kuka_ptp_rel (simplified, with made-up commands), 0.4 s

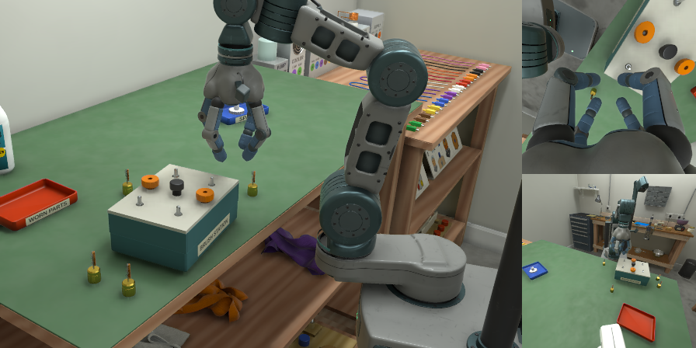R joints -14 6 -18 95 -1 103 30, 441 74 1204, 0 0 -100, 94 -35 0, 47, tips 0 -33 157, 33 0 157, 0 33 157, -33 0 157. Torso joints 594. Base. Camera 151 1064 1653, 21 -87 -44, -97 -25 5

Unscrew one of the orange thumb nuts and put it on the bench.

PTP_REL {A1 -12.31, A2 10.40, A3 4.86, A4 -5.20, A5 0.70, A6 0.45, A7 44.26}
GRIP(47.8)
